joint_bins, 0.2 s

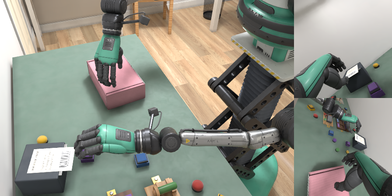R joints 67 39 -61 90 73 -73 -11, 538 -112 934, -9 -14 -99, 57 80 -17, 70, tips 15 5 124, 21 89 125, 4 89 125, -13 89 122, -27 88 109. L joints 30 21 -27 77 -6 -5 36, 695 140 912, 75 -23 -62, -59 18 -78, 24, tips 15 -27 124, 21 -67 125, 4 -66 125, -12 -67 122, -27 -69 109. Torso joints 282. Base. Camera 697 592 1482, -26 -69 -68, -93 36 0

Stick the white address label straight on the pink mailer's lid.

128 128 128 129 128 128 129 185 128 128 128 128 128 128 128 128 128 128 128 128 128 128 128 137 109 137 92 120 155 119 62 128 128 128 128 128 128 128 128 128 128 128 128 128 128 128 128 128 128 128
